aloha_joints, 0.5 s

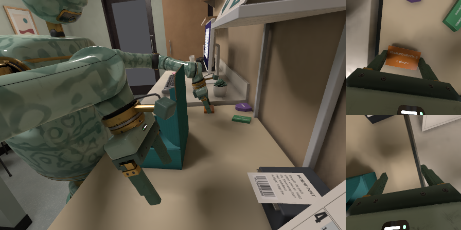R joints 104 72 -92 137 -136 101 -141, 417 -283 122, 34 -2 -94, -7 -100 0, 90. L joints 83 57 -85 102 90 -82 68, 558 300 18, 34 -2 -94, -6 -100 0, 82. Torso joints 300. Base. Camera 491 -526 364, -14 90 -42, 99 11 -9
[1.453, 0.987, -1.481, 1.772, 1.564, -1.436, 1.195, 0.75, 1.821, 1.253, -1.601, 2.394, -2.375, 1.765, -2.466, 0.82, 0.300, 0.000, 0.000, 0.000]

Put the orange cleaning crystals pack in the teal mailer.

[1.564, 1.064, -1.477, 2.059, 1.683, -1.627, 1.447, 0.66, 1.821, 1.254, -1.601, 2.395, -2.375, 1.764, -2.466, 0.82, 0.300, 0.000, 0.000, 0.000]
